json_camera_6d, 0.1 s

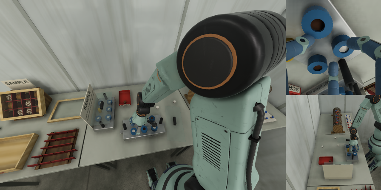R -36 204 635, -19 73 66, -84 23 -50, 53, tips 0 -41 148, 27 16 146, -28 16 147. Base. Camera 1519, 0 -66 -76
{"arm": {"position": [-0.036, 0.204, 0.635], "rotation": [0.509, 0.650, -0.564, -0.838, 0.227, -0.496], "gripper": 0.053, "thumb": [0.000, -0.041, 0.148], "index": [0.027, 0.016, 0.146], "middle": [-0.028, 0.016, 0.147]}, "base": [0.000, 0.000, 0.000]}

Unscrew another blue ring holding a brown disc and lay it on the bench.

{"arm": {"position": [-0.041, 0.223, 0.618], "rotation": [0.507, 0.649, -0.568, -0.839, 0.220, -0.498], "gripper": 0.049, "thumb": [0.000, -0.033, 0.147], "index": [0.027, 0.016, 0.146], "middle": [-0.028, 0.015, 0.147]}, "base": [0.000, 0.000, 0.000]}
